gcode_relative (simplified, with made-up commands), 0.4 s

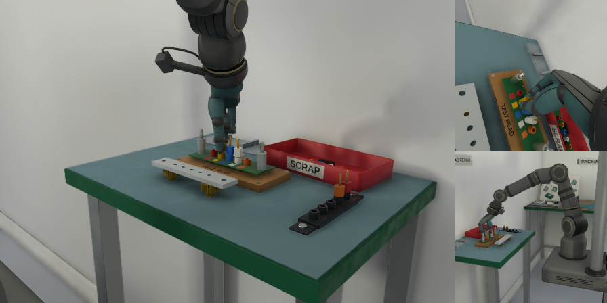R 496 102 41, -11 -7 -99, 86 50 -13, 2, tips 14 27 104, 14 47 105, 6 37 53. Base. Camera 39 -319 206, 72 64 -27, 67 -74 0

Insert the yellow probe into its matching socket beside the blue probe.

G91 G1 X0.2 Y-0.4 Z1.8 A0.0 B0.0 C0.0 S6.8
M100 (thumb) -0.7 -11.9 2.8
M100 (index) -1.1 9.6 2.7
